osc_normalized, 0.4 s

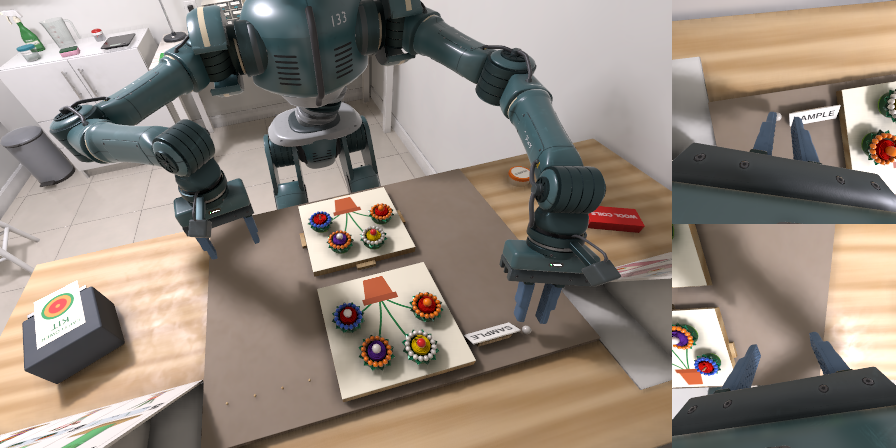R 462 -241 126, 0 0 -100, 18 -98 0, 70. L 705 217 70, 36 -14 -92, -36 -93 0, 22. Base. Camera 875 -102 568, -67 9 -74, 23 97 -9

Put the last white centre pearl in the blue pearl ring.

[0.000, 0.000, 0.000, 0.000, 0.000, 0.000, -0.27, 0.038, 0.033, -0.013, -0.009, -0.012, 0.018, 0.60, 0.000, 0.000, 0.000]
